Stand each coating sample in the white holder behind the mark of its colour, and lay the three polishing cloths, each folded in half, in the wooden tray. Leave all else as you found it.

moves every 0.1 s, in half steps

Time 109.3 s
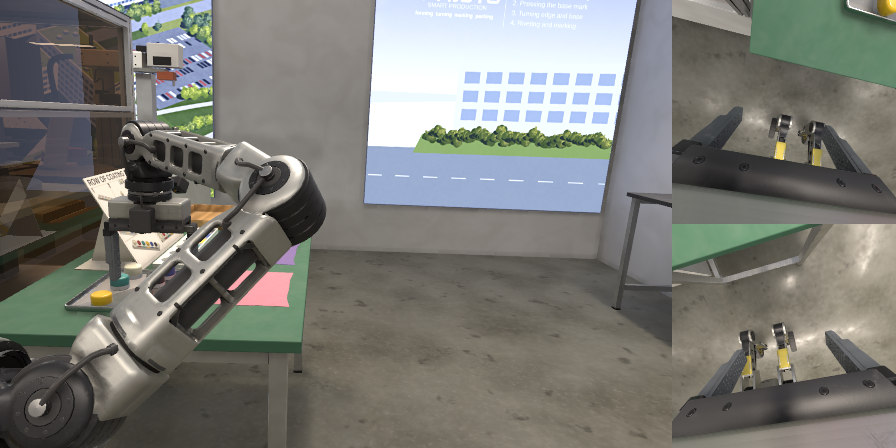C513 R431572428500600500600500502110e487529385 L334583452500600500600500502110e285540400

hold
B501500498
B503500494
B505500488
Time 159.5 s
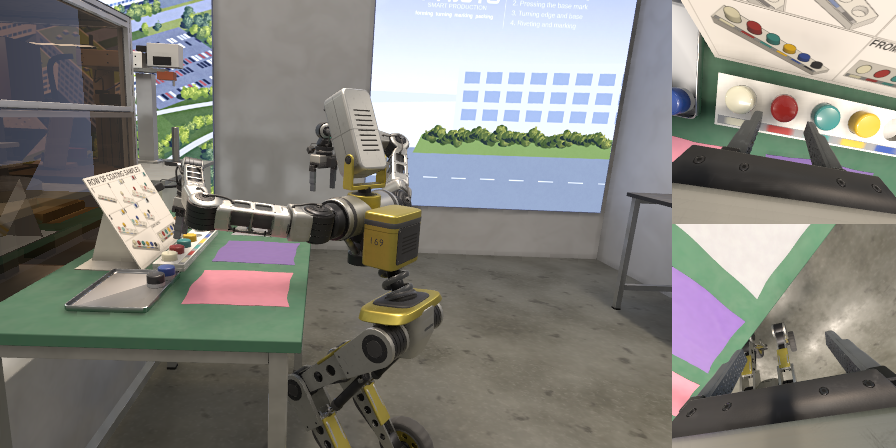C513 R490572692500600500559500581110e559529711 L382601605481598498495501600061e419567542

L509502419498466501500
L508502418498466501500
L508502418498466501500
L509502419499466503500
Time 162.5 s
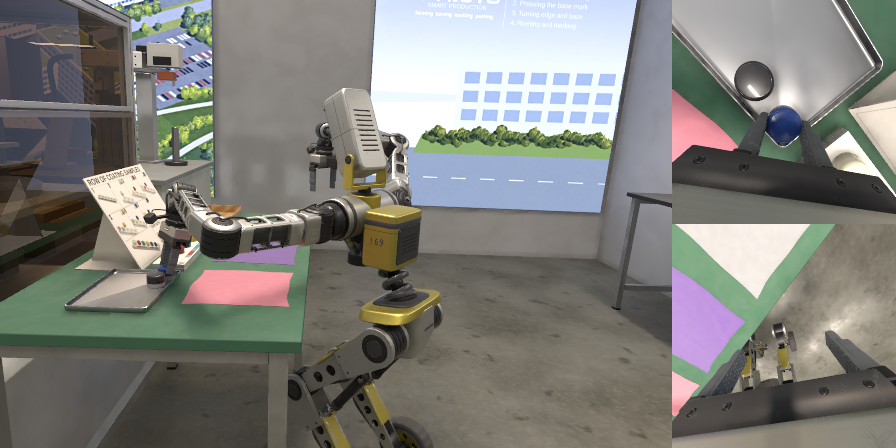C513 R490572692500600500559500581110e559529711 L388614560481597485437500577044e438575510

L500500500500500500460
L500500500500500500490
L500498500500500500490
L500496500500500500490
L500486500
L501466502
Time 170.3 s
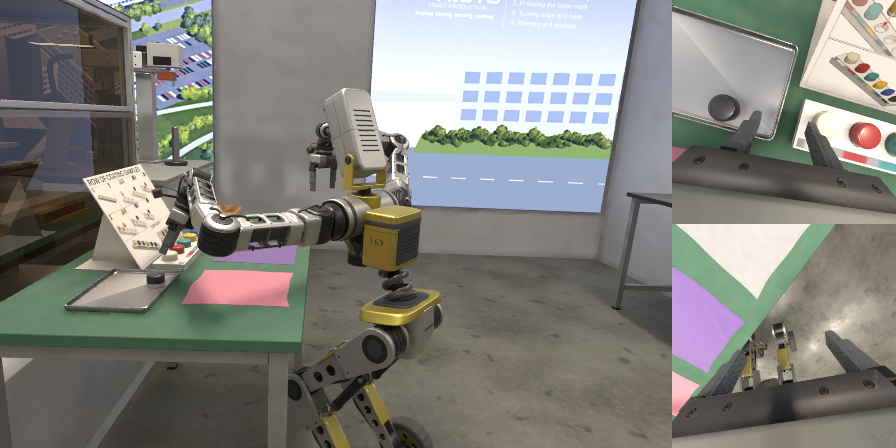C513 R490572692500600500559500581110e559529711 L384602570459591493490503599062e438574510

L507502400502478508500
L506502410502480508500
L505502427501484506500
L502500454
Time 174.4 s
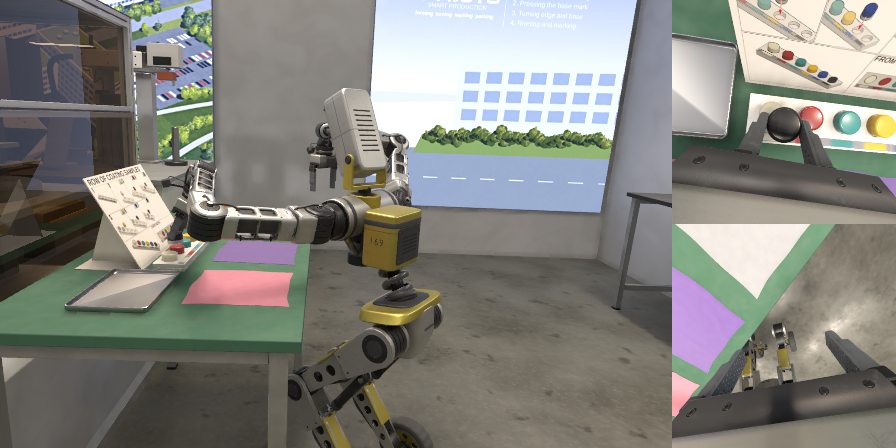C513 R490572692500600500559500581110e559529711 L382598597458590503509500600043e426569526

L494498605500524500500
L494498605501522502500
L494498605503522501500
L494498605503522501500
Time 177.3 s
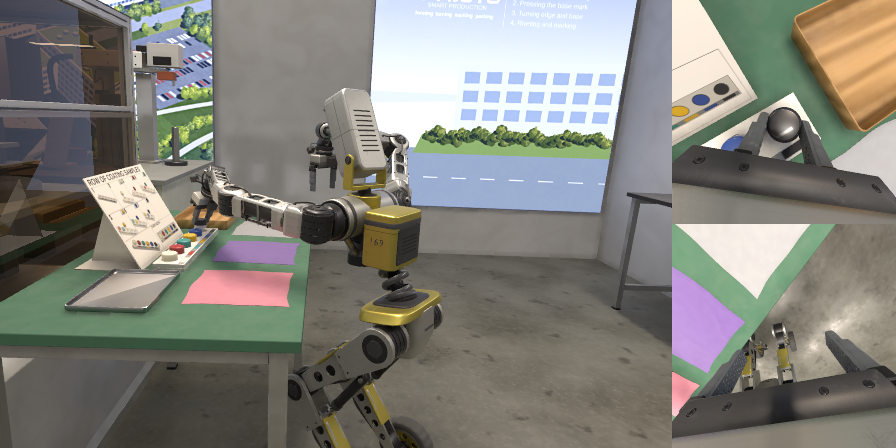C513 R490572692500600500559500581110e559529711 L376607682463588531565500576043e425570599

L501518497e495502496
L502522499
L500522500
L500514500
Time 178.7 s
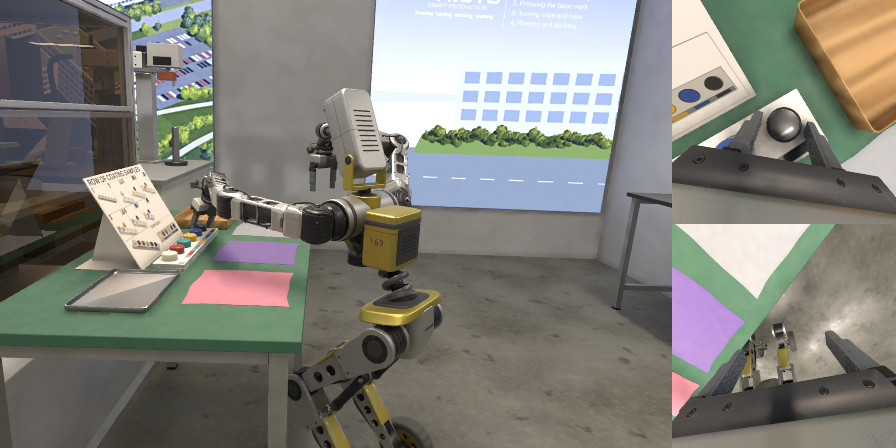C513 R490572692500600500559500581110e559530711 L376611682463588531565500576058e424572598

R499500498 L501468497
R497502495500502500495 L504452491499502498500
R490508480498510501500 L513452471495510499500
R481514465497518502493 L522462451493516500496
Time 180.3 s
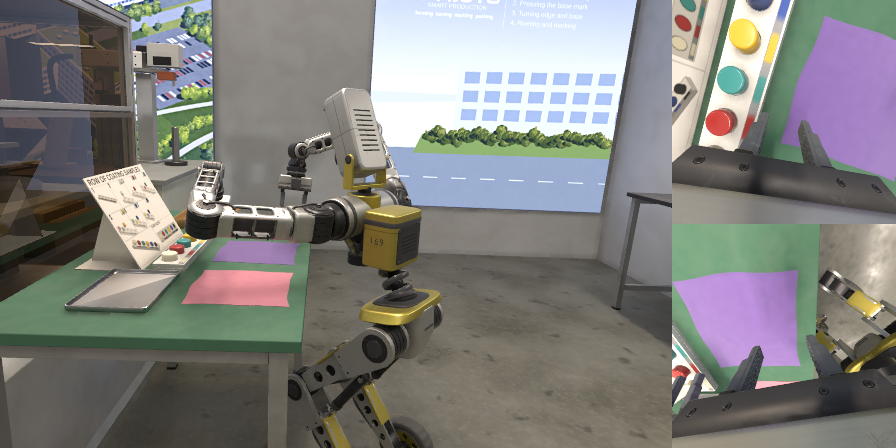C513 R465589647493599484599509511054e531517691 L406600616492595529599506510042e422570534

R462524434490534499500e455496457 L544500403497532495500
R462524434489534497493e454498455 L544500403497532495495
R462524434489532497500e456500454 L544502403497534495500
R462524434489532497492e456504452 L543502401497534495500
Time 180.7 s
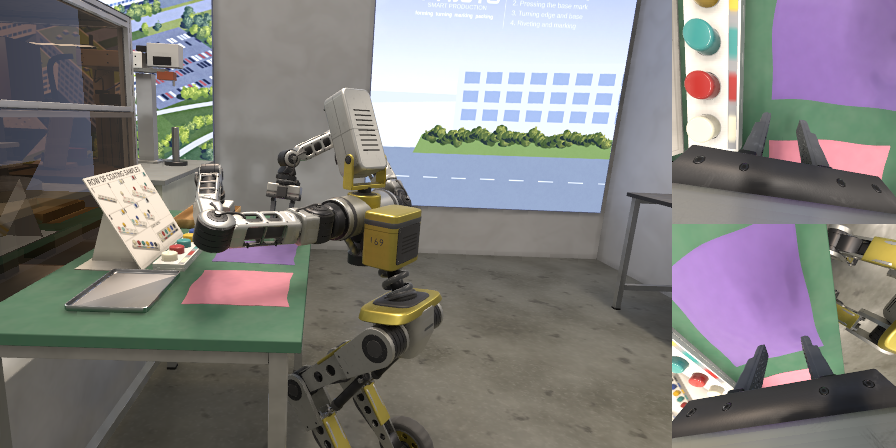C513 R457594634491597480599507488047e520517681 L414600597500596529599504488037e433572516

R462524434489534497500 L543502401498534497500
R464524438491532496495 L542500404500534496496
R467522443491528496500 L538500416500530496500
R473518451491524496500 L532502429501524497500
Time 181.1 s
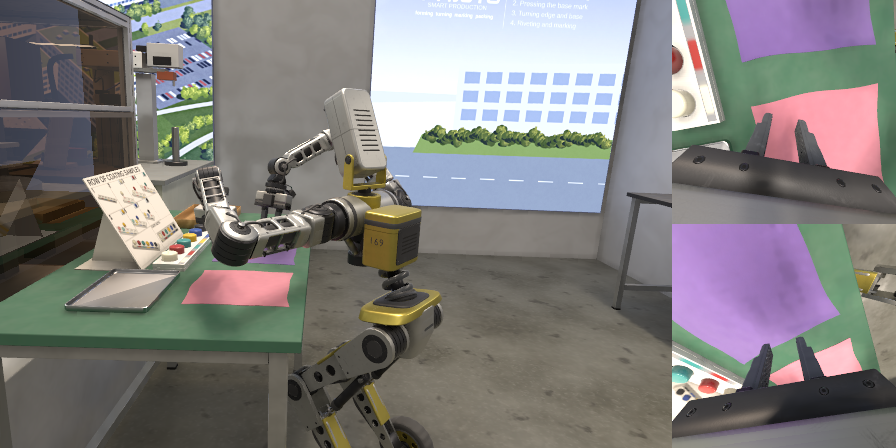C513 R449599618488596475593501462034e512519670 L424600575510596527593501463033e448575502

R482510471495516499500 L521502454501516497500
R492504486497508499500 L510500478499508498500
L503500493499504498500
L501500497
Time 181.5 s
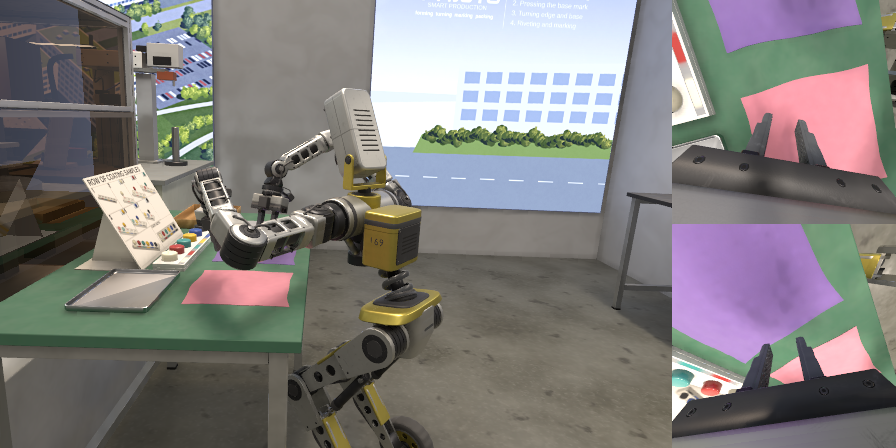C513 R447600616488596473590500457034e509520667 L426601570512595527590500457033e453576498

R500500500
hold
hold
B501500508
B502500521
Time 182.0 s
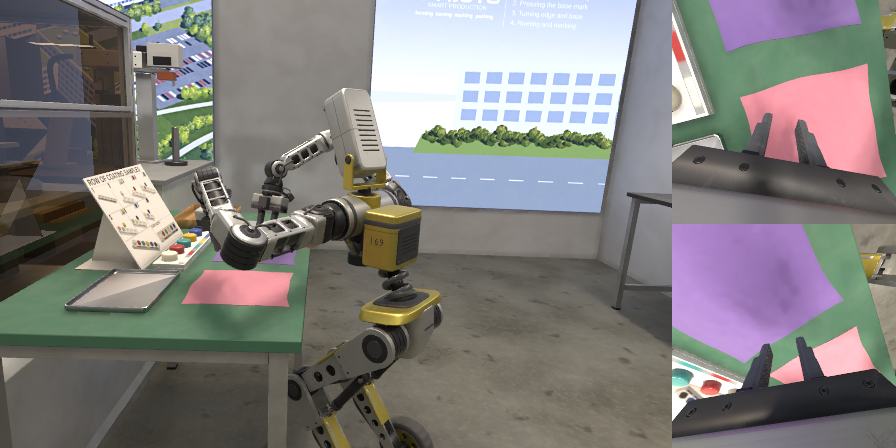C513 R447600615488596473591500458034e508520667 L426600570512596527591500458033e454576498

R499500498 B505500536
B507500549
L499502498 B509501559
L501500497 B509501566
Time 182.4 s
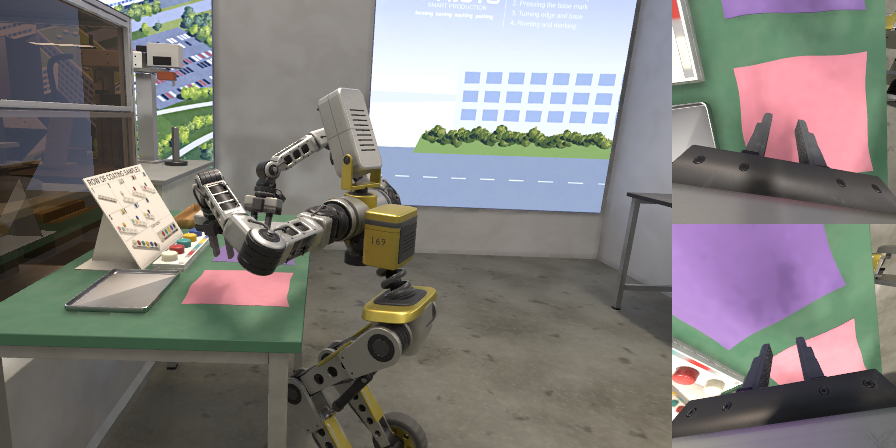C513 R443600604492596472596500471034e497520665 L429601556508596528596500471033e467576489

R499500498 B510501570
B510500570
B510500567
B508501561
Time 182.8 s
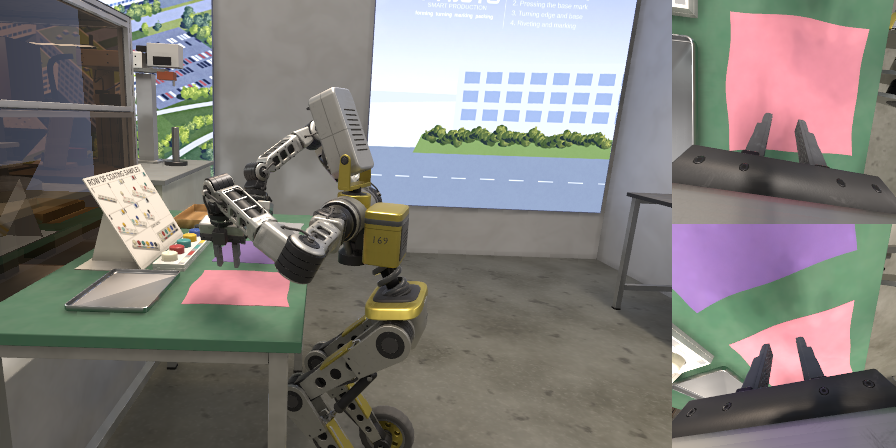C513 R441600587498596471600500492034e480520658 L437600537502595530600500492033e489576480

B507501552
B506500540
B504500526
R499500503 L499500503 B501500511
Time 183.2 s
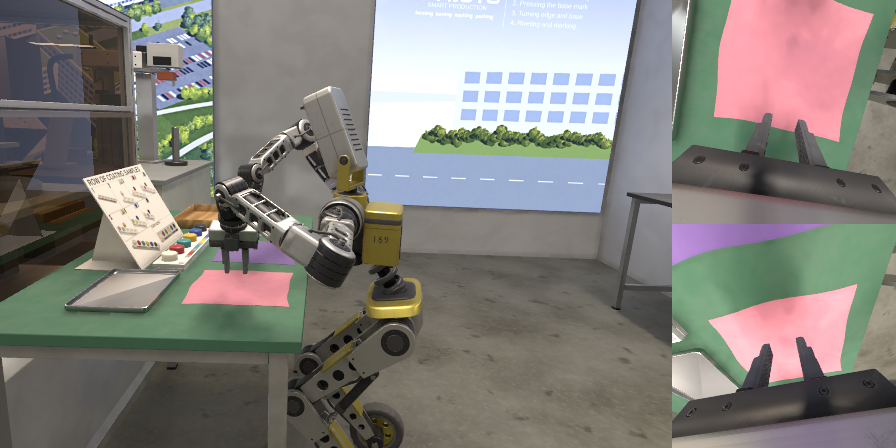C513 R441600577502596471600500505034e471520652 L444600527498595530600500505033e502576477

hold
hold
hold
hold
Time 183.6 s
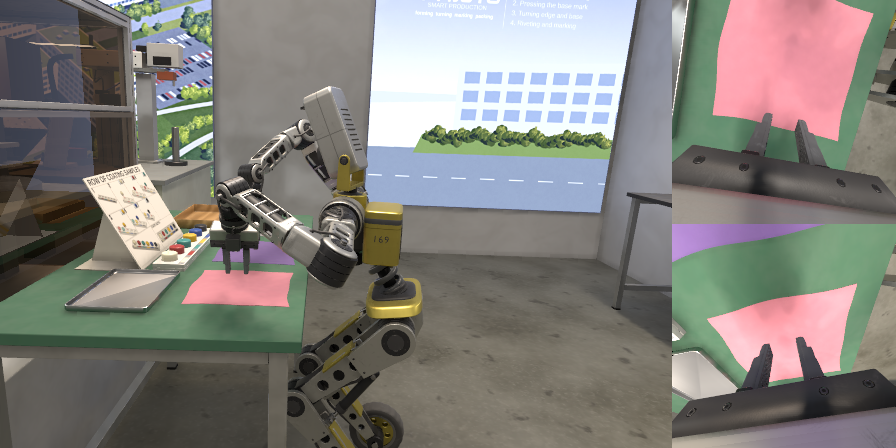C513 R441600577502596471600500505034e471520652 L444601527498595530600500505033e502576477

R500508500 L500508500
R501518502 L500518500
R503538501 L498538501
R503556501 L498554501
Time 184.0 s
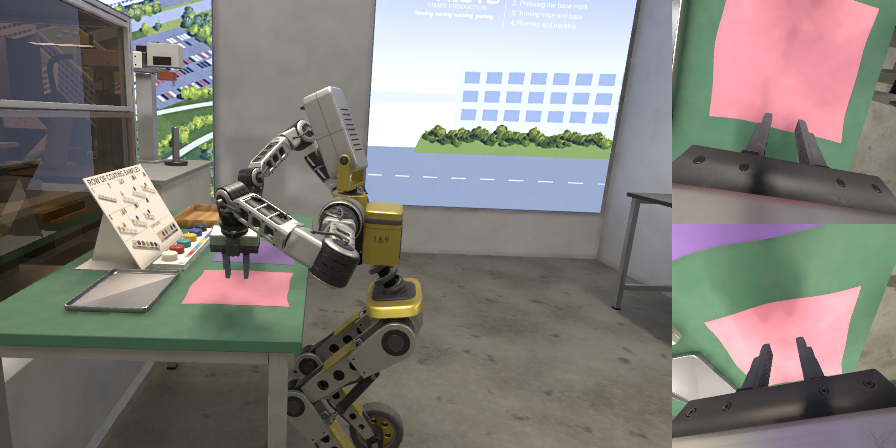C513 R441605577502596471600500505034e470521651 L444605527498596530600500505033e504576477

R503562501 L498560501500502500500
R501556502500502500500 L500556500
R501544502 L500544500
R501530502 L500530500
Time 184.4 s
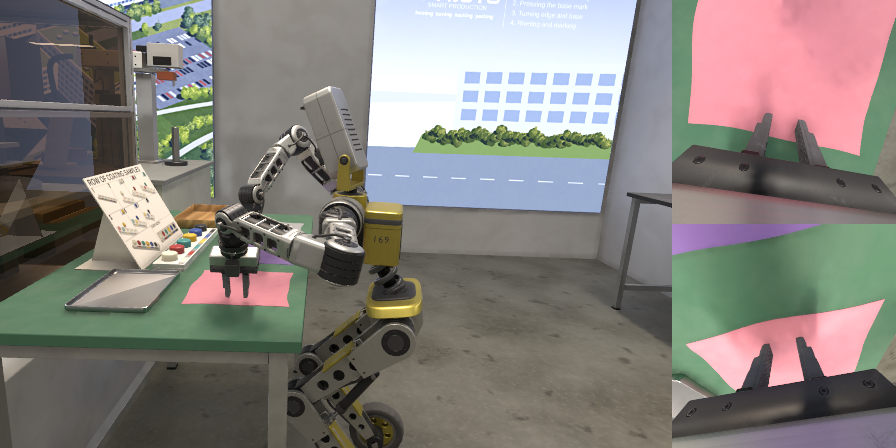C513 R442617577502596471600500504034e466525648 L444617527499595530600500504033e507576477

R500516500 L500516500
R500508500 L500506500
L500504500
R500504500500500500497
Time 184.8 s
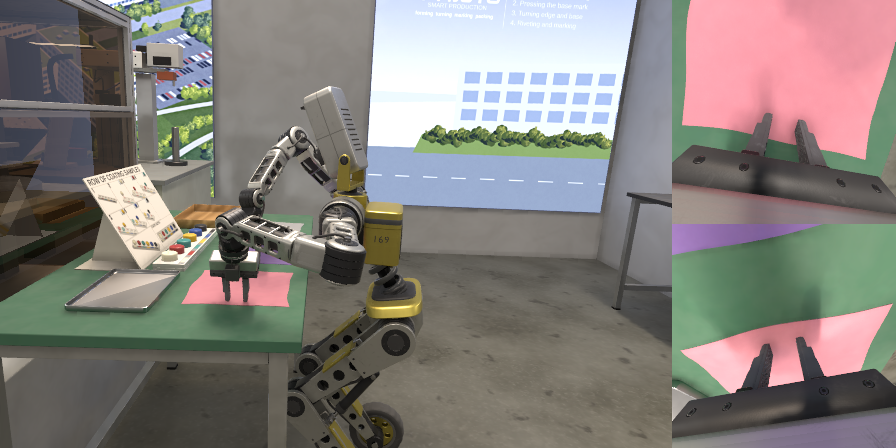C513 R442619577501596470600500504034e466526647 L444619527498595530600500504033e507576477

hold
hold
hold
hold
R500504500500500500495 L500504500500500500495
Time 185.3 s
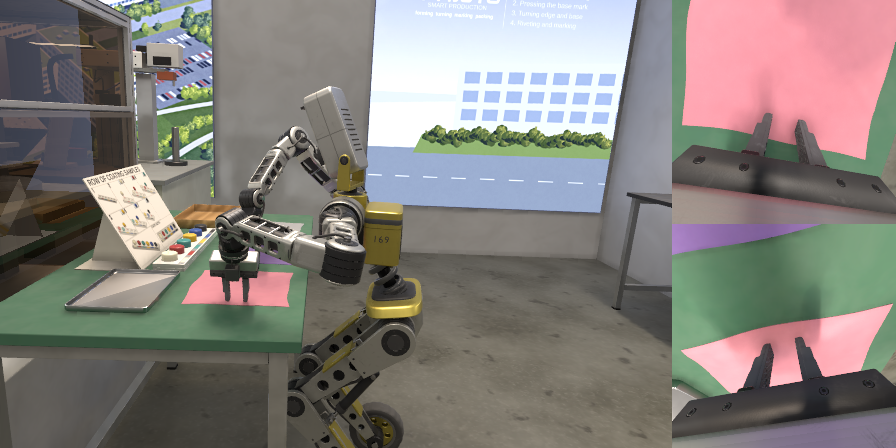C513 R442619577501595470600500504027e466526647 L444619527498595530600500504033e507576477

hold
R500504500502500499495 L500504500500500500495
hold
R500502500500500500495 L500504500500500500495
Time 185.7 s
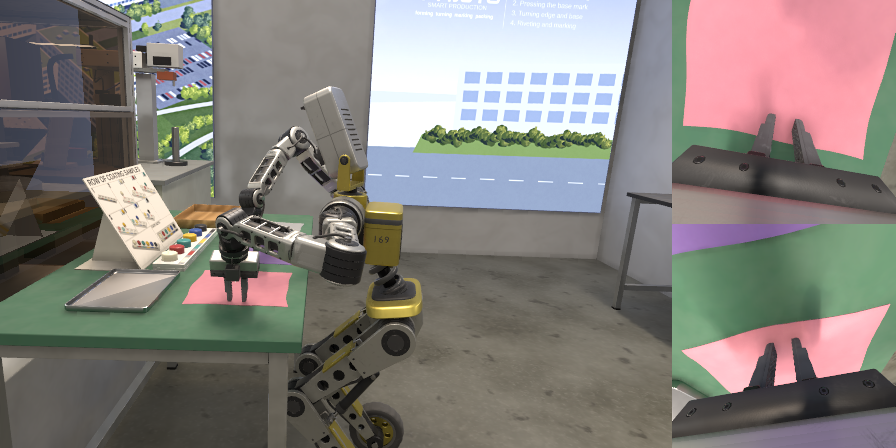C513 R442619577501596471600500504018e466526647 L444619527498595530600500504021e508576477

hold
R500504500500498500495 L497504499500500500495
hold
R500502500502500499496 L499504498500500500495
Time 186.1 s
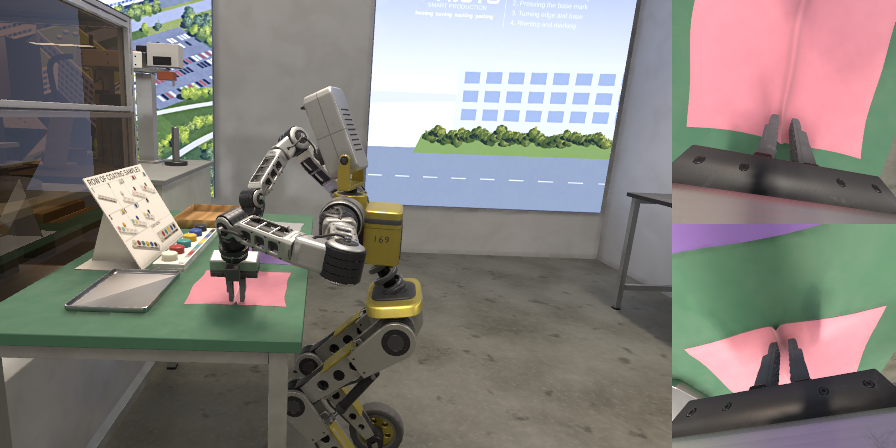C513 R442619577501595470600500505009e466526648 L444619527498595530600500504012e508576477

hold
R500504500500500500497 L500504500500500500497
hold
R501502502500500500497 L498504501500500500497
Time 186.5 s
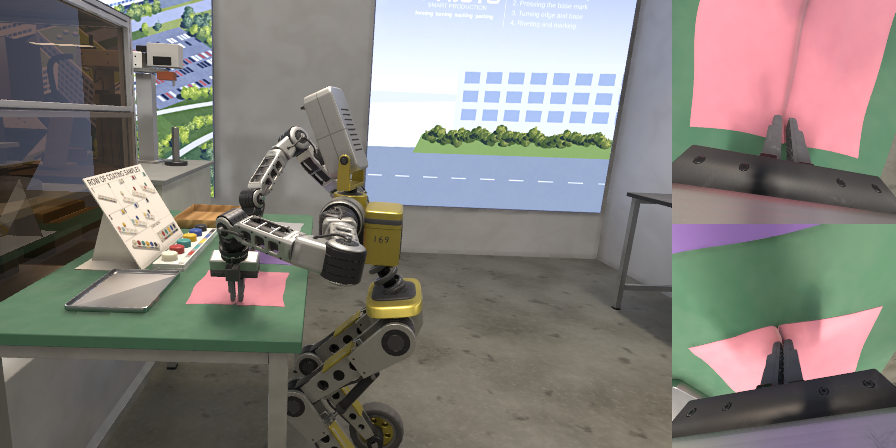C513 R441619577501595470600500504002e466526647 L444619527498595530600501504002e508576477

hold
L500504500500500500497
hold
hold
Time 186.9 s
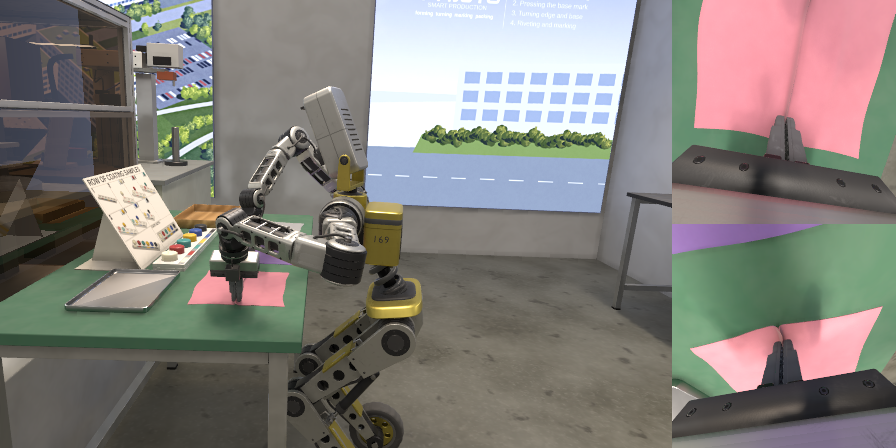C513 R442619577501595470600501504002e466526648 L444619527498595530600501504002e508576477

R500504500502500499505 L500504500499500498505
hold
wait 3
R500498500 L500498500
R498490501 L498490501
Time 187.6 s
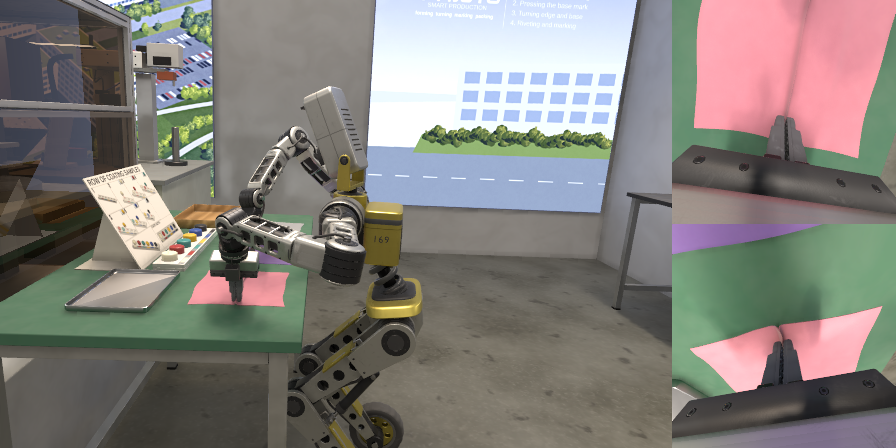C513 R442619577501596471600500504002e466526647 L444619527499596529600500504002e507576477

R496466500 L496468500
R496442500e518478515 L496444500
R494426501e522474517 L493426500
R491418501e521478520 L491416501
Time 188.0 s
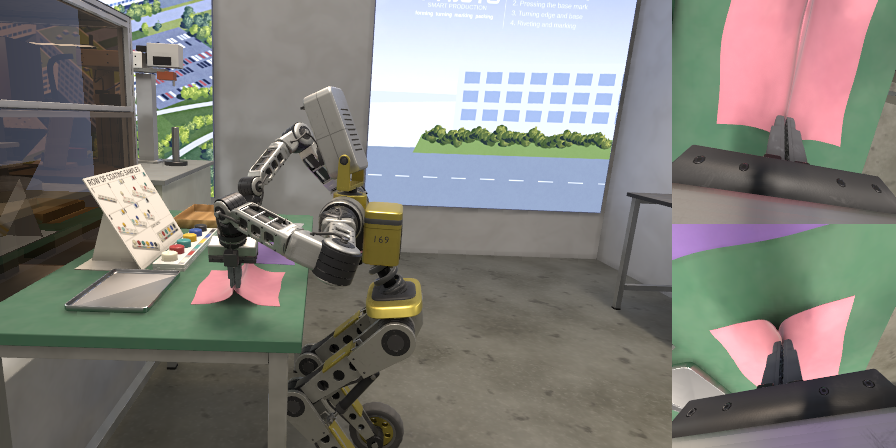C513 R441608577501596471600500504002e469522650 L443608527498596529600500504002e503576477

R488416500e519482516 L488414500500500500500
R487416498500502500500e516484511 L485418498500502500500
R479428489500506500500e510490496 L470428490500506500500
R471440483500510500500e505498481 L455442483500510500500
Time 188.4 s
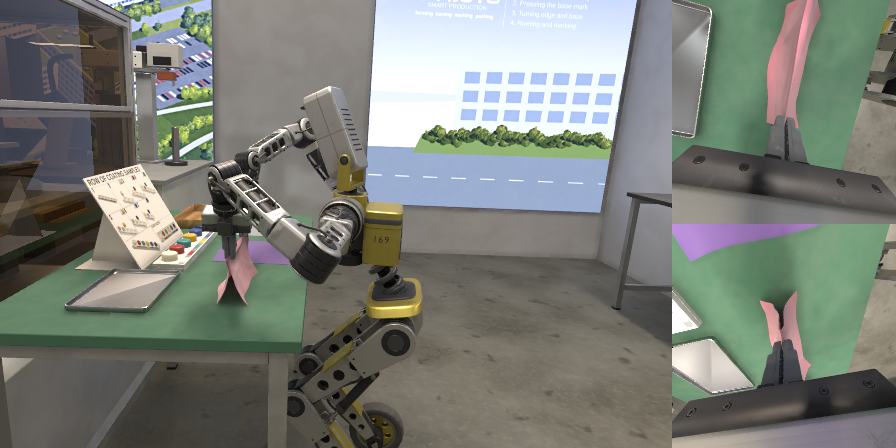C513 R437590576500596471600500502002e473518652 L439589526499595530600500502002e492574478

R469460479500510500500 L450460479500510500500
R471472480500510500500 L454472481500510500500
R474478481500510500500 L456478482498510501500e462482514
R473478479500512500500 L453478480498510501500e467470515
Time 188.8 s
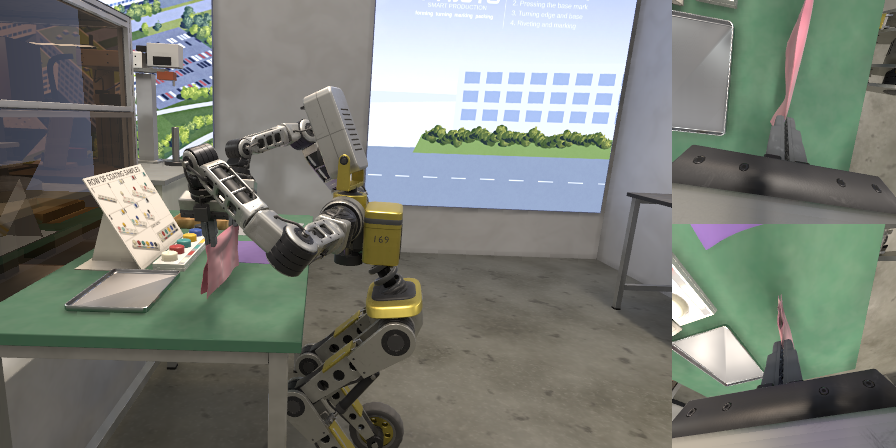C513 R431582572498596471600500495002e472520647 L428582522502595530600500494002e481571480

R469476477500512500500 L447474478500512500500e473452517
R470478478500510500500 L453476480500512500500e477454516
R480484486500508500500e487514489 L471484487e488470512
R491494494e487512501 L487496494499502503500
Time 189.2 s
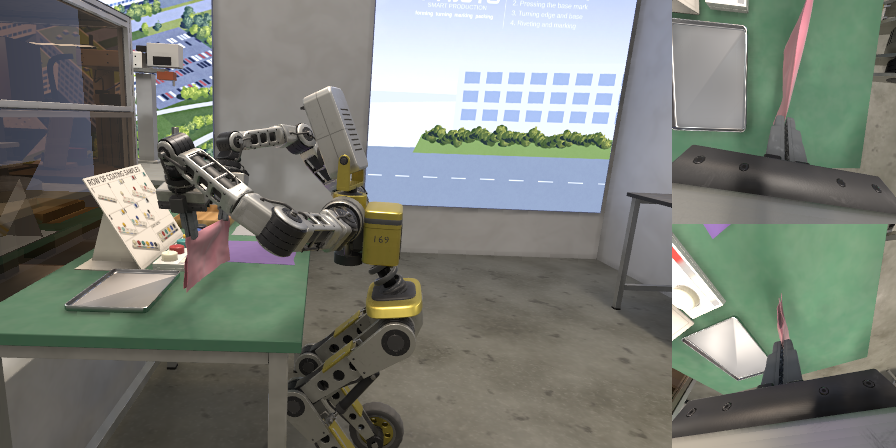C513 R426578568497596471599500487002e470523641 L419577518504595530599500487002e476562484

Re495506503
hold
hold
hold
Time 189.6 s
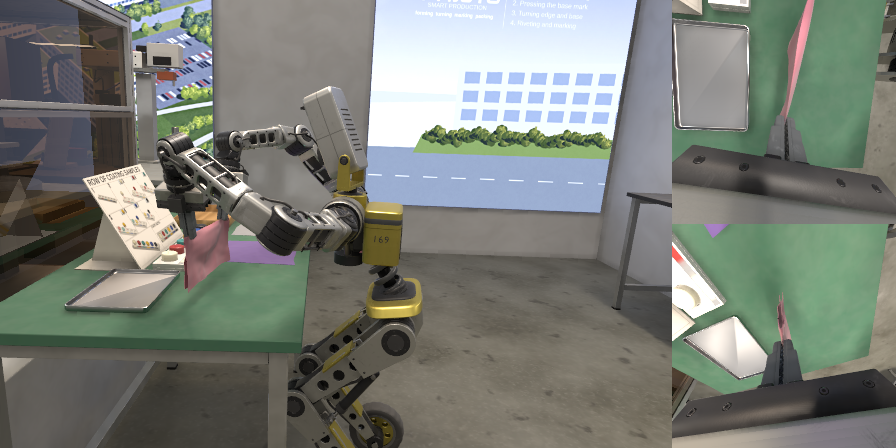C513 R425577567496596471599500487002e469524642 L418577518503595530599501487002e476562484

L500500500
B497500496
B489500486
B478500473
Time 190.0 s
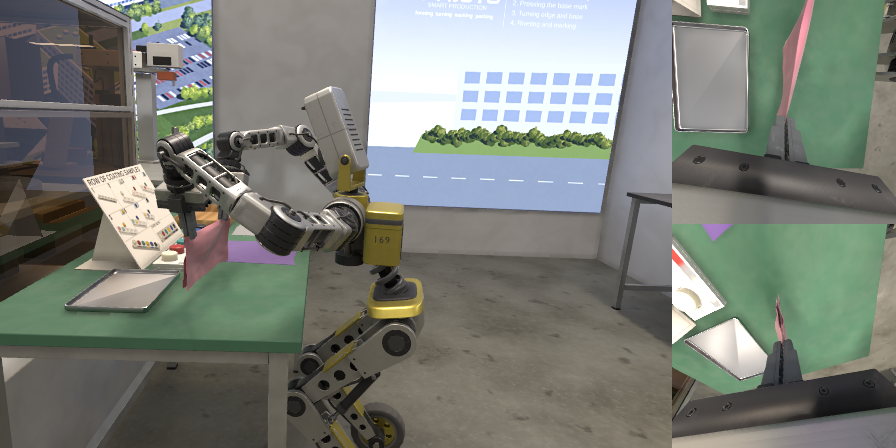C513 R426578569496596471599500485002e472524642 L418577519504595530599501485002e475562484

L501498502 B468501461
R502498503 B459502451
B452503442
L501498502 B446503435
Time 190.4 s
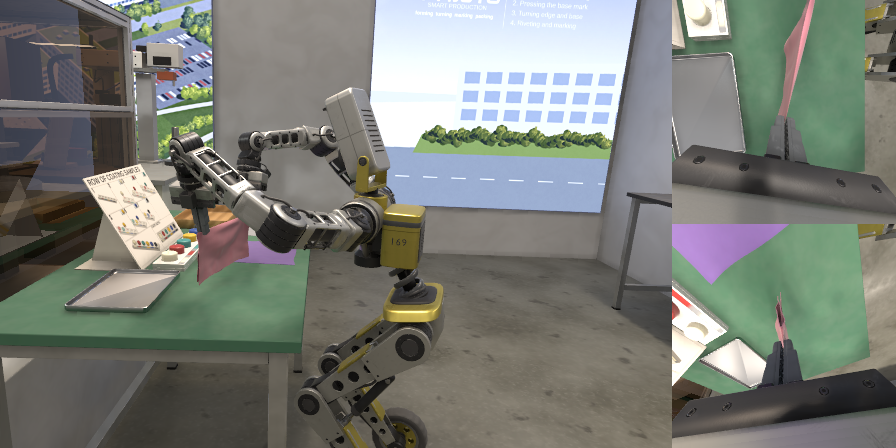C513 R439577580492596472596500471002e495524646 L424577532508595529596501471002e475562489

B442504429
L500500500 B439504426
R500500500500502500500 B438504425
B439504426
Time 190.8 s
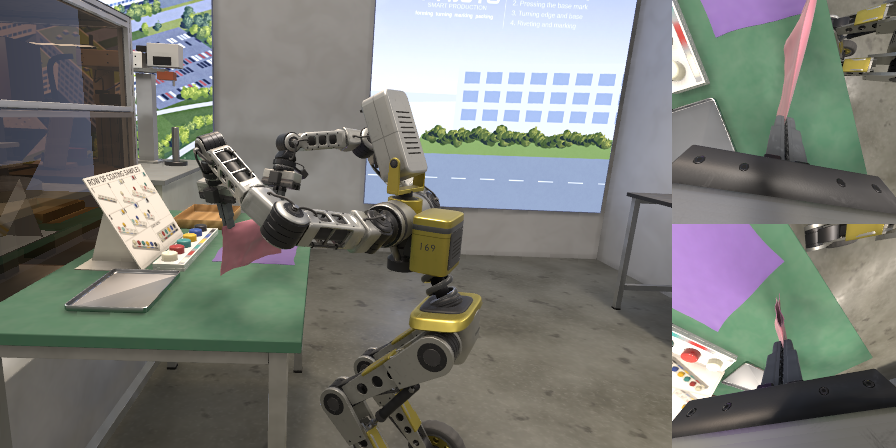C513 R461577593486596474586500450002e531524645 L436577550514595526587501450002e476562497

L500500500 B442504428
B446504433
B452503441
L499500498 B459502450
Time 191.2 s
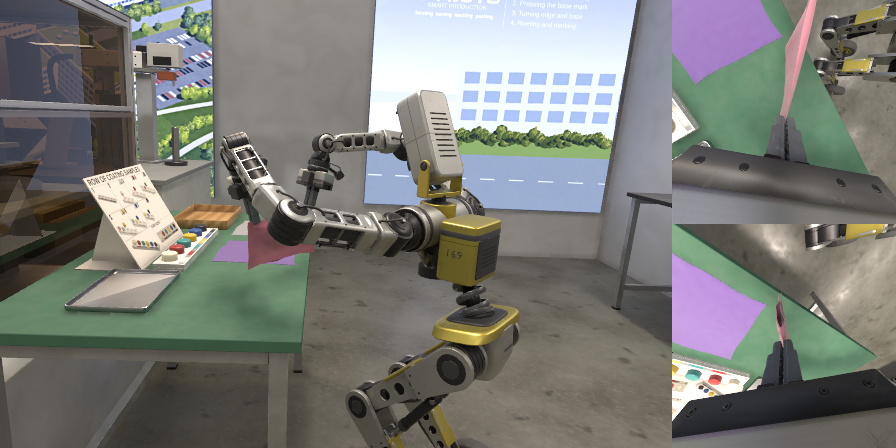C513 R484577601480596478574500433002e562524637 L451577563519595523575501433002e479562503

B468501460
L499502498 B477501471
R497502499 B487500484
R498502497502498499500 L498500497 B497500494
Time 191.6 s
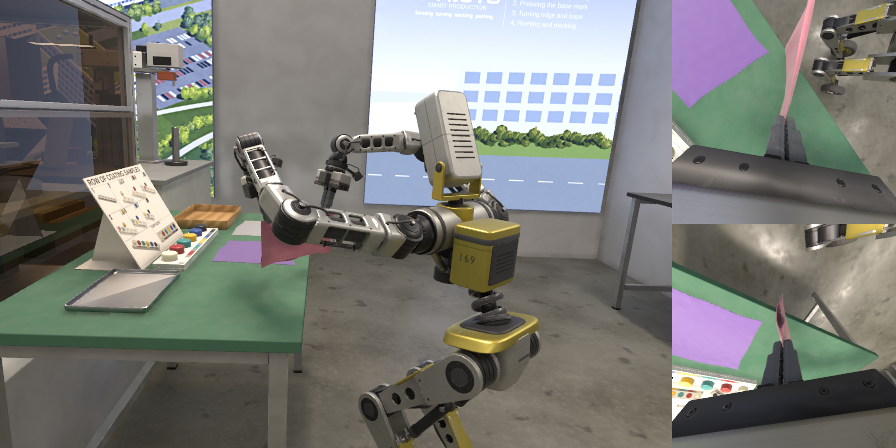C513 R494577602478596480567500426002e576524632 L458577568521595521568501427002e480562505

B507500495
R498500501500500500500 B515500490
B523500483
B531499476
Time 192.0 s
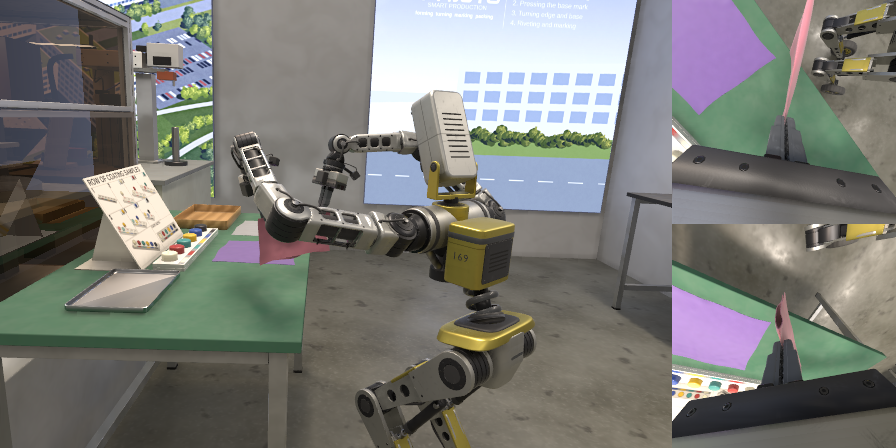C513 R491577609478596481566500425002e574524636 L454577576522595520566501425002e474562513

L499502503 B538499470
R500500504 B545498465
B551498461
L499500503 B557498457
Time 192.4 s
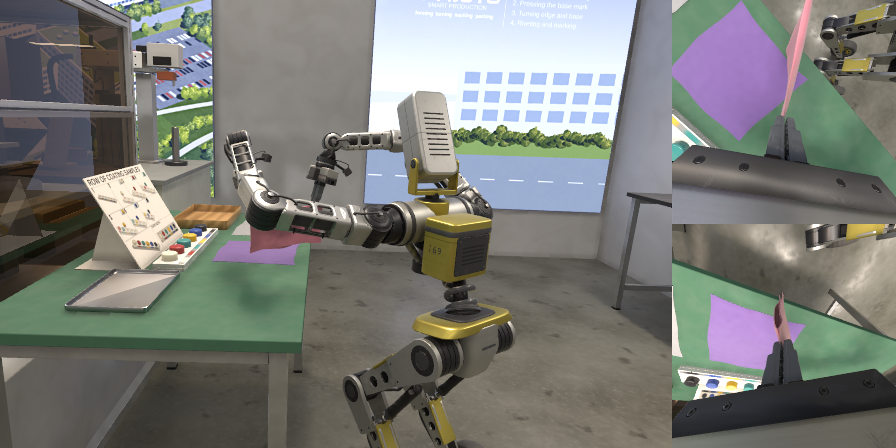C513 R484577635476596483557500418002e569524653 L443577606524595518558501418002e457562541

B561498453
B565497451
B567496449
B569496447
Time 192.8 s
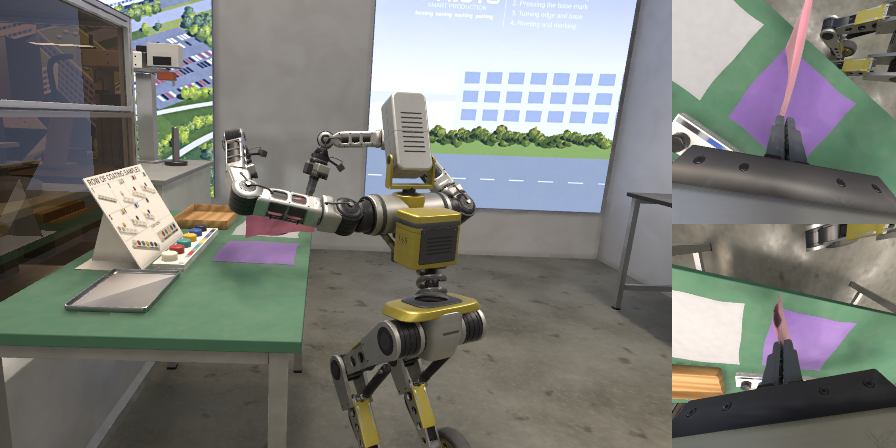C513 R478577668474596487546500411002e564524678 L434577644526595515547501412002e437562584

B569497447
B569497448
L500500500 B567497449
B565497450
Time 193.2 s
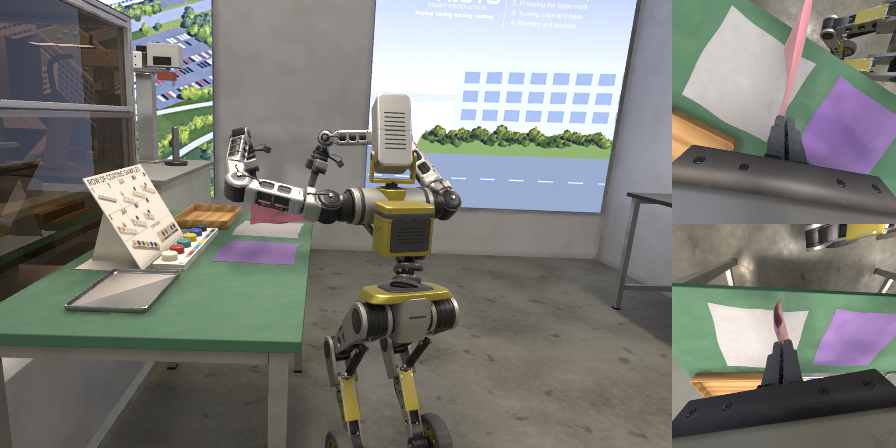C513 R477577714472596491530500404002e563524705 L429577699528595509530501405002e422562633

B561497453
B556497457
R502500499 B551498461
B545499466
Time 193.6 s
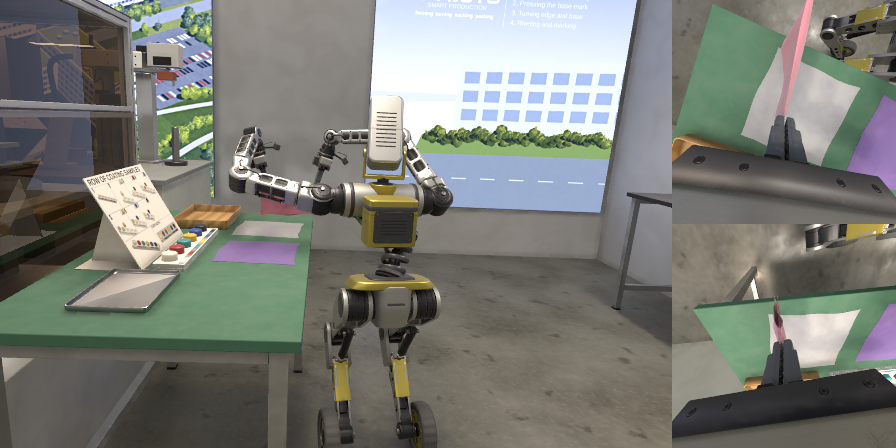C513 R482577748471596495516500401002e566524728 L433577740529595505517501401002e417562675

L499500498 B538499471
B530499477
B522500483
R498500497 L498498497 B514500489
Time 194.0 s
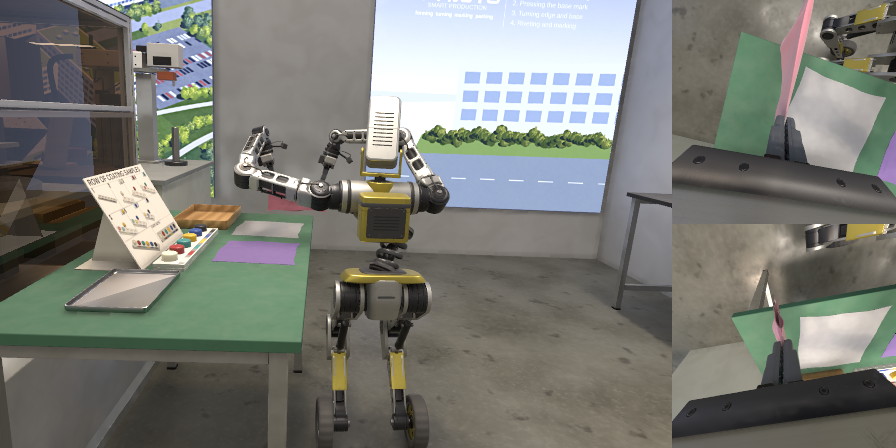C513 R486577766471596497510500400002e569524740 L436577761530595503510500400002e416562699

B506500495
hold
L499500498
hold
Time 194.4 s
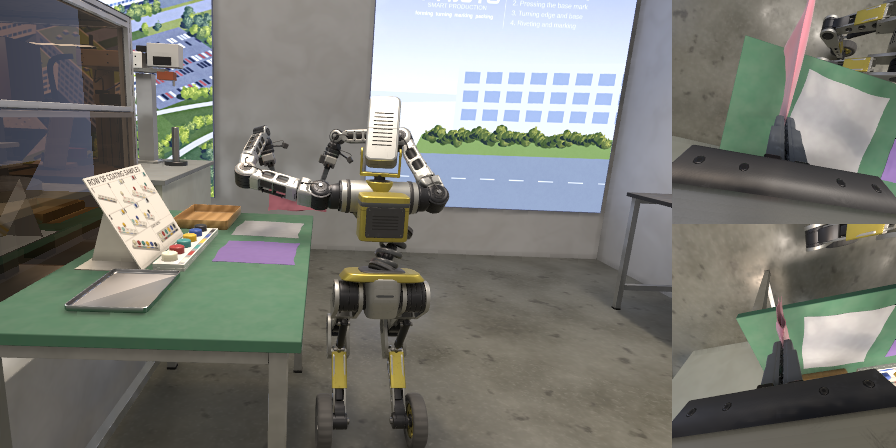C513 R487577768471596498508500400002e569524741 L437577764530595503508501400002e416562701

R501500502
hold
hold
R500500500
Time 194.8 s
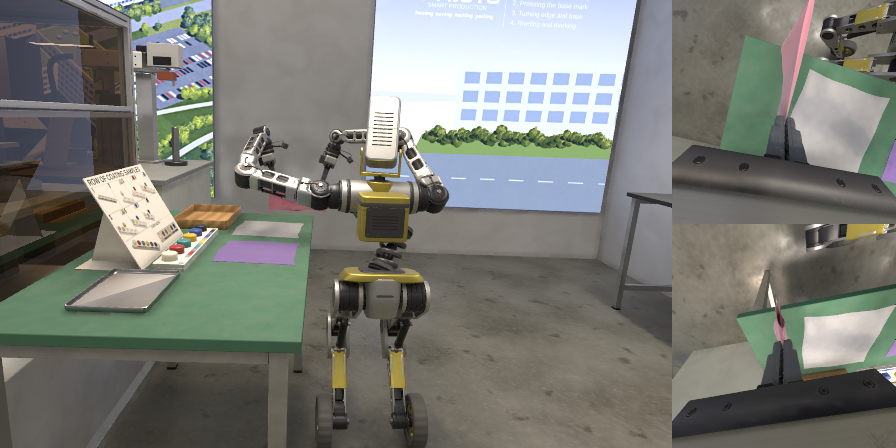C513 R487577769471596498508500400002e569524741 L437577764530595503508501400002e416562701

hold
B500500503
B502500508
B504500515
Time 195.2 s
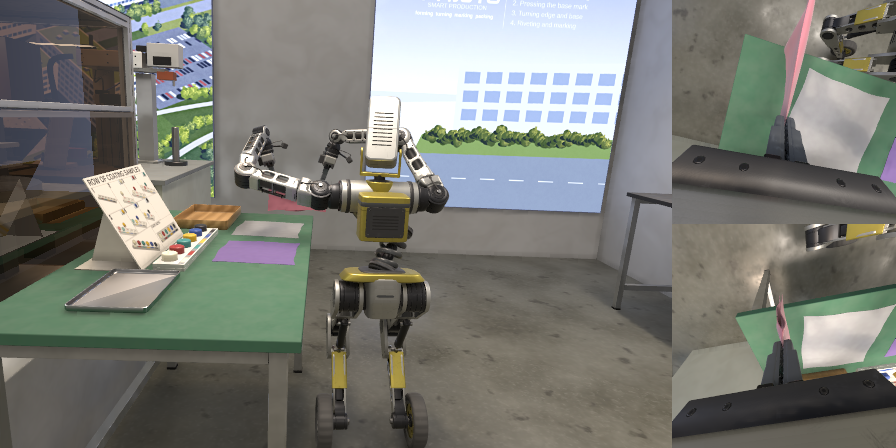C513 R486577768471596497509500400002e568524742 L436577763530595504509501400002e416562700

B505500522
L499500498 B506500530
R499500498 B508500536
B510501542
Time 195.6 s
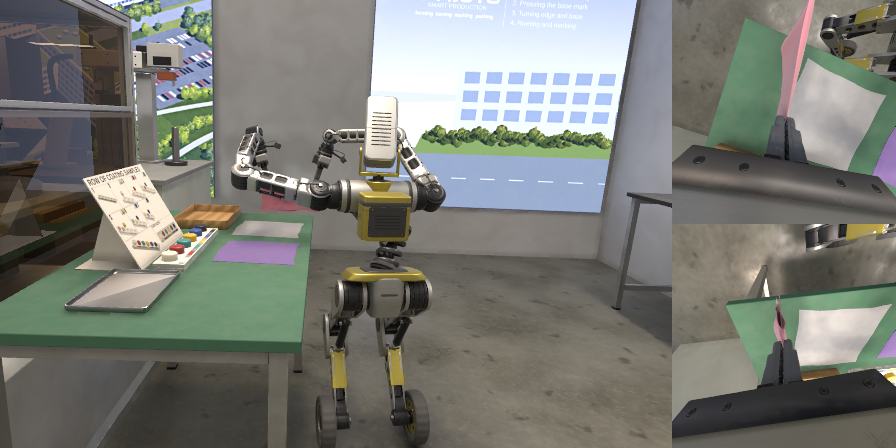C513 R479577766471596495516500401002e562524746 L430577757529595506517501401002e414562691

B511501548
B512501553
L499500498 B513500558
B514500563
